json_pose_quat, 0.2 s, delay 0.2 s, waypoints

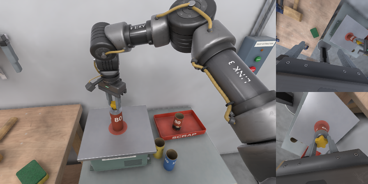R 572 -98 355, 0 0 -100, 83 56 0, 35. L 567 212 582, 0 0 -100, 0 -100 0, 110. Base. Camera 130 -31 754, 74 -30 -61, -37 -93 0
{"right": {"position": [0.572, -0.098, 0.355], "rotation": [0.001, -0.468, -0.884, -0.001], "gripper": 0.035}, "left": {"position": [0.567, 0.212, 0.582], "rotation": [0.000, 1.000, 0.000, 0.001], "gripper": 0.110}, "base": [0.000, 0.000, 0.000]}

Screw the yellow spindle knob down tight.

{"right": {"position": [0.573, -0.100, 0.355], "rotation": [0.001, -0.812, -0.584, -0.001], "gripper": 0.000}, "left": {"position": [0.568, 0.211, 0.582]}}
